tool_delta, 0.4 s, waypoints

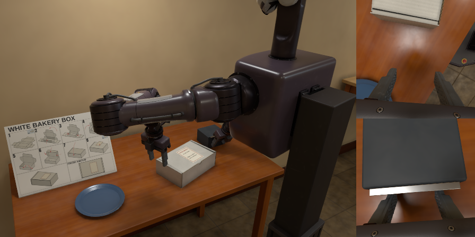R 236 845 1412, -23 88 42, 87 0 49, 60. L -65 694 1020, 9 99 11, 79 -1 -61, 60. Base. Camera 876, 1 44 90, 100 -2 0

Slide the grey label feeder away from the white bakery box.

R554500527501503500500 L501497501500500500500 B500500500
